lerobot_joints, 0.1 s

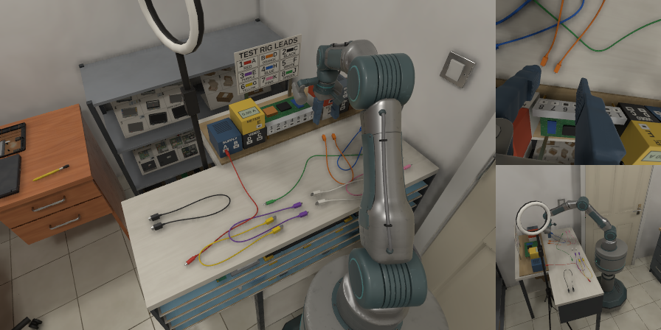R joints 24 36 80 3 62 -18, 612 -251 131, 4 4 -100, 14 99 4, 60. Torso joints 135. Base. Camera -101 351 873, 63 -27 -73, -45 -89 -6
{"j1.pos": 24.5, "j2.pos": 36.3, "j3.pos": 80.3, "j4.pos": 3.3, "j5.pos": 61.9, "j6.pos": -17.9, "grip.pos": 66, "t1.pos": 134.6, "forward.pos": 0.0, "left.pos": 0.0, "turn_left.pos": 0.0}

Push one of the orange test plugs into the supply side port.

{"j1.pos": 25.0, "j2.pos": 41.2, "j3.pos": 79.5, "j4.pos": 0.8, "j5.pos": 56.7, "j6.pos": -8.3, "grip.pos": 66, "t1.pos": 134.6, "forward.pos": 0.0, "left.pos": 0.0, "turn_left.pos": 0.0}
